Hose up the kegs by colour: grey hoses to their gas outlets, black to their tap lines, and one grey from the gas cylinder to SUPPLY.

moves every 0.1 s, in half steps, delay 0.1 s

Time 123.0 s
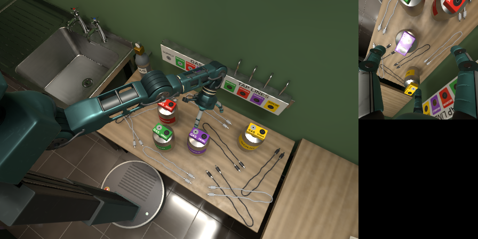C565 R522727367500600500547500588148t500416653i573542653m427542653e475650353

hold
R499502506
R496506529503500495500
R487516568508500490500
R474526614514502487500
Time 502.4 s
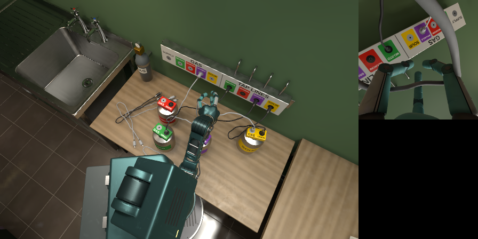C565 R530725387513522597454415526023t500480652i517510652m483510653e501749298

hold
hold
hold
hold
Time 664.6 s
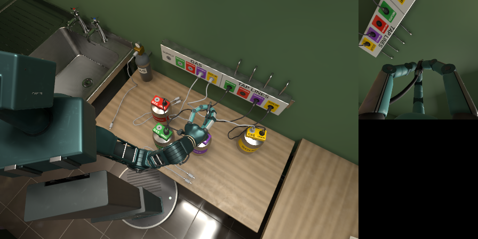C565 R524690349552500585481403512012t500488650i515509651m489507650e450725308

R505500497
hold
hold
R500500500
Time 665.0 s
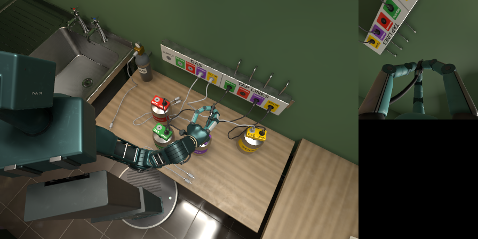C565 R526690348555502583482403514012t500488650i515509651m489507650e452724308

hold
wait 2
B504500496
B517500484
B533499468
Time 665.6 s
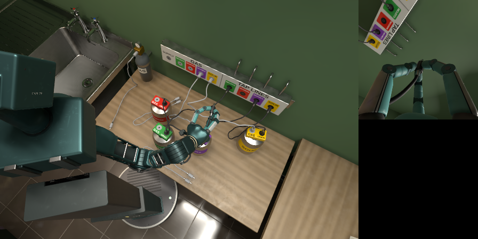C565 R527690348556502583482403514012t500488650i515509651m489507650e451724309

B545498456
R499502515 B548498453
B543498460
R502500500 B530499472
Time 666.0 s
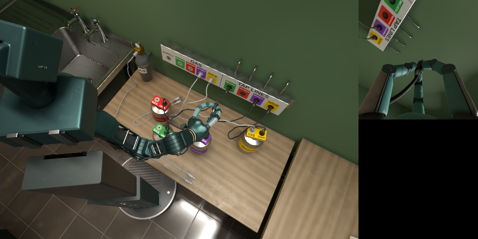C565 R530690353565502576484403517012t500488650i515509651m489507650e451724320

hold
hold
hold
hold
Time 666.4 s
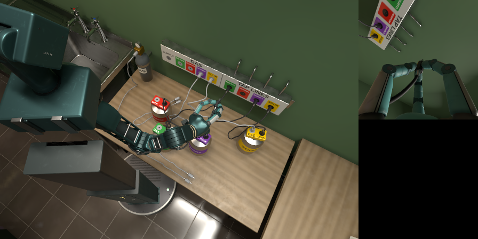C565 R531690353568502573485403517012t500488650i515509651m489507650e451724326

R498500509
hold
hold
hold
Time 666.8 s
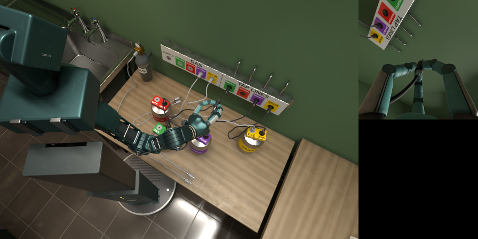C565 R531690354568502573485403517012t500488650i515509651m489507650e451724326

hold
hold
hold
hold
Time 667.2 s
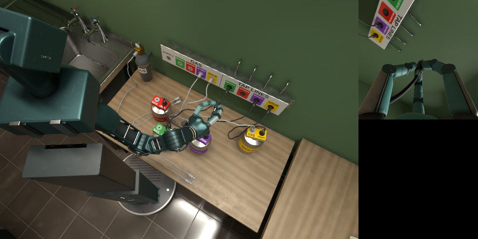C565 R531690353568502573485403517012t500488650i515509651m489507650e451724326

R521500514500498500500
R544502524500496502500
R567504539499494504500
R578506551499494504500
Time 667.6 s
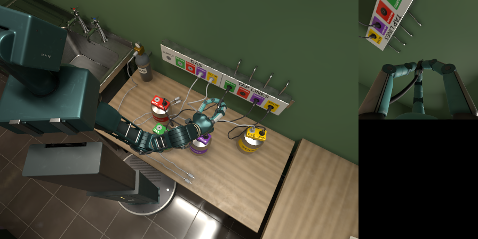C565 R536690357567502575485402516012t500488650i515509651m489507650e453723327

R582516563498494502500t500530478i461478464m538478464
R579528565498496502500t500534474i458476458m541477457
R570542563498500502500t500537469i456474451m543475450
R560554555501502504500
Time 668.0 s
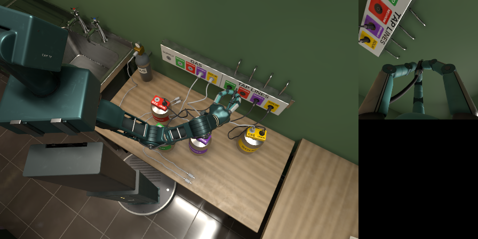C565 R553694370563504577486402516012t500488650i515509651m489507650e463718332

R550568547501504504500m543475451
R543578538501506504500t500536470
R534586534499508504500
R526590529499508506500
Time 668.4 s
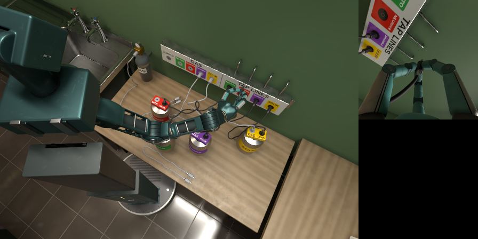C565 R563709379565505576489402516012t500488650i515509651m489506650e464717337

R519586523500506508500
R513582516502506510500
R508580509502506512500
R504582507503506514500t500533474i458476458m540477458
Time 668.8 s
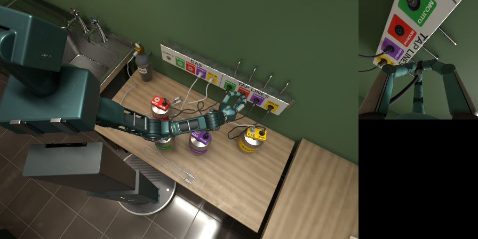C565 R567726383568509573496401516012t500488650i515509651m489506650e463718340

R502578508503506514500
R502574508503506514500t500529479i462478466m536479466
R502562510502506512500t500527482i465480470m534480470
R505550513502506510500
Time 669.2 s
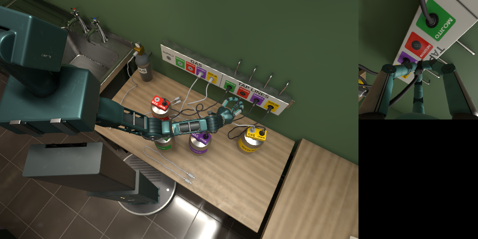C565 R568742385570514570506401513012t500488650i515509651m489507650e462718341

R508534517
R508522517499502504500
R507510515
R506502509
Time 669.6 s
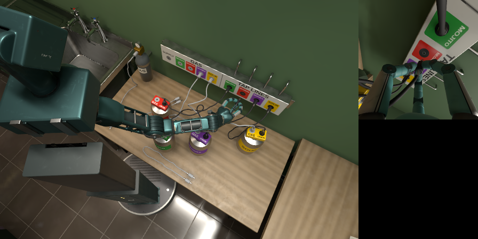C565 R569749388571516569510401513012t500488650i515509651m489507650e464717343

R503500505
hold
hold
hold
hold
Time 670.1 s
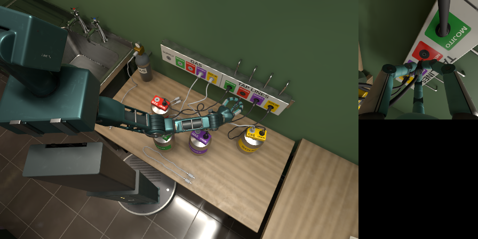C565 R570749389571517569510401513012t500488650i515509651m489507650e465716344

R504500509502498500500
R508502519
R511502522504498497500
R510502520
R509502514
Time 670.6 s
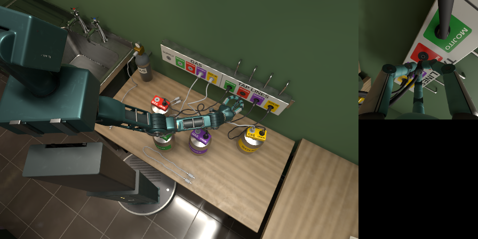C565 R571749392570515570510401512012t500488650i515509651m489507650e467714345

R509500513500498500500
R506500511
R504498511
R504500509
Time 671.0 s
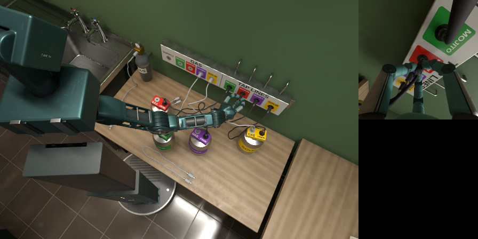C565 R573750395569514570509401511012t500488650i515509651m489507650e470712346

R506500509
R506500509
R504500511t500529480i463479467m536479467
Rt500532476i460477461m539477461
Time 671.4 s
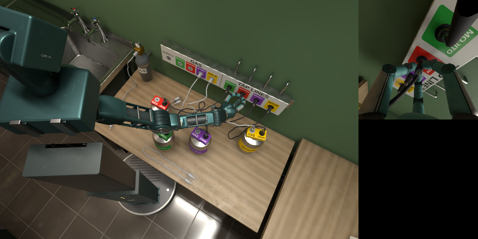C565 R574750396570514570509401511012t500488650i515509651m489507650e472710347

Rt500535471i457475454m542476454
Rt500537469i456474451m543475450
Rm543475451
R504500507t500536470
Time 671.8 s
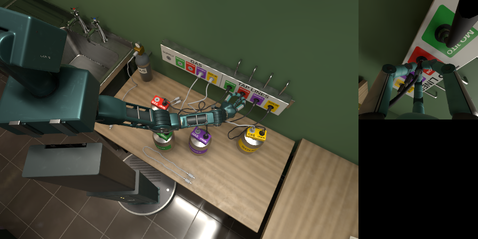C565 R574750397570514570509401511012t500488650i515509651m489506650e472710348

R504500511
R507500513
R508500517
R505500515
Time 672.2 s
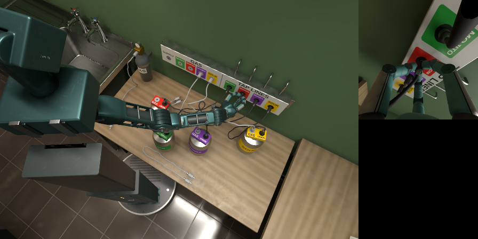C565 R575750398570514570509401511012t500488650i515509651m489506650e473709348

R502500510
R502500508
hold
hold
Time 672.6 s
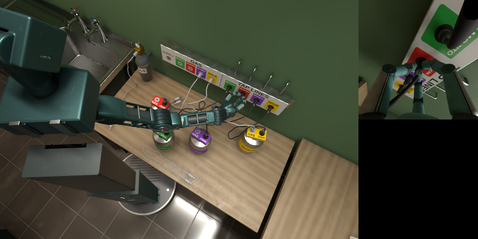C565 R575750398570514570509401511011t500488650i515509651m489506650e473709348

R501500504t500535472i457475455m541476455
Rt500531477i461478463m538478463
R500500502502496498500t500526482i466480471m533481471
R500498502504494497500t500521487i471483479m528484479
R500498500505492497500t500516492i478487486m522488486
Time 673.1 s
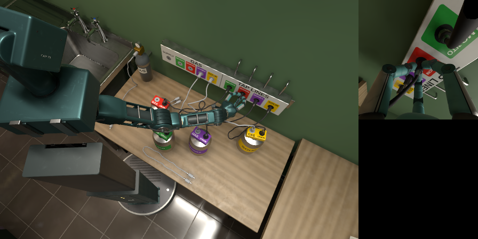C565 R575750398569514571509401511012t500488650i515509651m489507650e473709348

R498496500505490497500t500510496i485491492m515492492
Rt500507497i489494494m510494495
R498496502502498498500t500506497i491495495m509495495
Rt500506497i492495496m508495496
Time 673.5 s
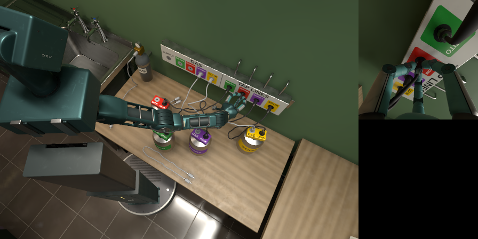C565 R575749397566511575507401508014t500486651i516509651m488507651e475707347

Rt500505498i493496497m507496497
Rt500509496i488493494m511493494
Rt500522487i472484480m527484480
Rt500535474i459476460m540477459
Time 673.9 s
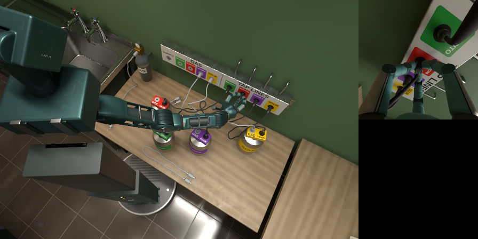C565 R575749397566510575506401508014t500486651i515509651m488507651e475708347

Rt500539467i456474450m544475449
hold
Rt500538468
hold
hold
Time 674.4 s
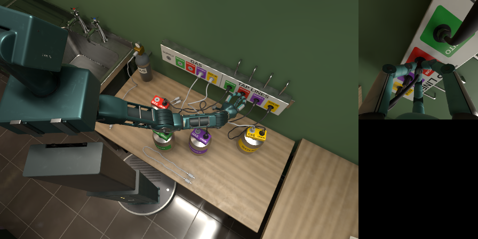C565 R575749398566510575506401508011t500488650i515508651m489506650e475707347

R501498506
R502500512
R506498519
R510498527
R512498530
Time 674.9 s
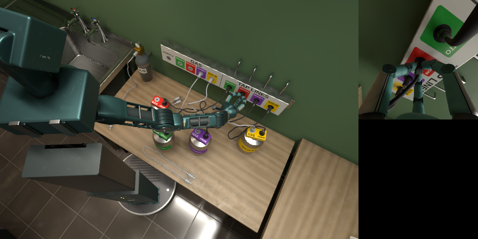C565 R575749398566510574506401508011t500488650i514508650m489506650e476706347

R514498536
R514498538
R511498534500498500500
Rt500537469i456475453m543475451
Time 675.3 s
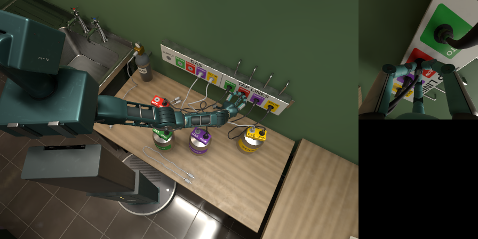C565 R576749399566510574506400508011t500488650i514508650m489506650e478704348

hold
hold
hold
R507498525
R503498516
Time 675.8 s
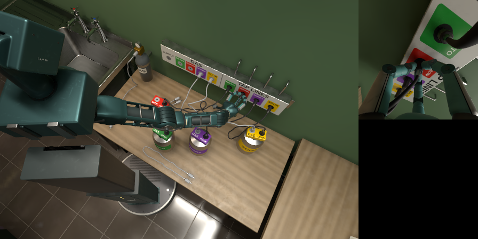C565 R576749399566510575506400508011t500488650i514508650m489506650e478703348

R500498508
R496498503
R494498499
R491498498
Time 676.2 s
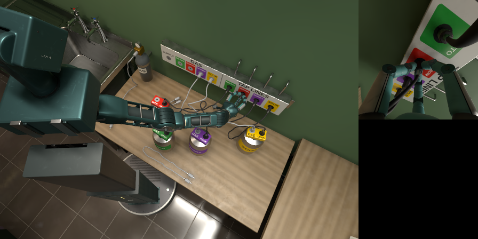C565 R576749399566510575506401508011t500488650i514508650m489506650e476706348

R493498495
hold
hold
R496498499t500537470
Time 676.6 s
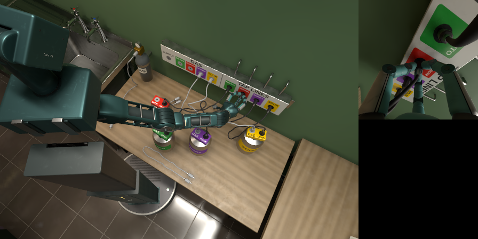C565 R576749399565510575506401508011t500488650i514508650m489506650e476706347

R496498503t500527481i465480469m534480468
Rt500505496i487492492m510494492
Rt500488502i507504502m490506502
Rt500485502i510506502m487508502
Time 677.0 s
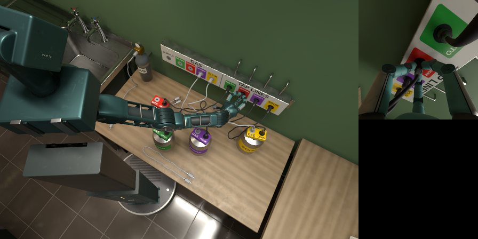C565 R575749399565510575506401508012t500486650i515508650m489507650e476706347

R496500499t500485503i511506502m486508503
R489502488t500493501i506503501m493504501
R483500479t500499500i501501500
R476494472t500501500m501500500
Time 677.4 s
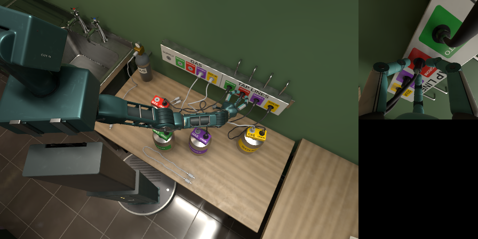C565 R575749398565510575506400508041t500471653i525514652m475514652e475707347

R469486470t500501500
R463472469t500501500
R459460472
R470446473
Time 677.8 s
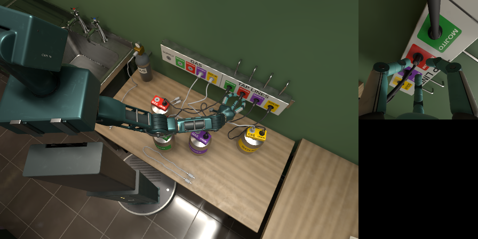C565 R568745392566510575506401508039t500472652i524514652m476514652e464717343

R485436475t500501500
R499422476
R505416476
R508422478
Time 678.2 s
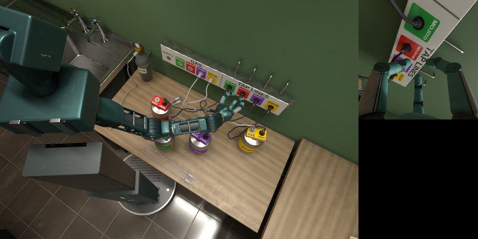C565 R565733387566510575506401508039t500473652i524514652m476514652e463718341

R503444485
R500468492
hold
hold
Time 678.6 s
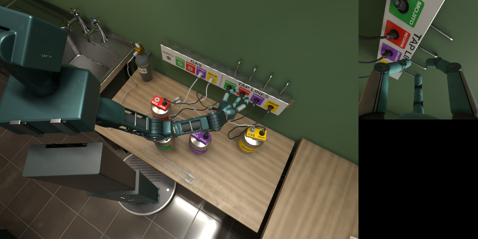C565 R566721384566510575506401508038t500473652i524514652m476514652e465716340

hold
hold
R488486513509510504500t500496500i502501500m497501500
R472472524520524510500t500491500i507504500m493504500
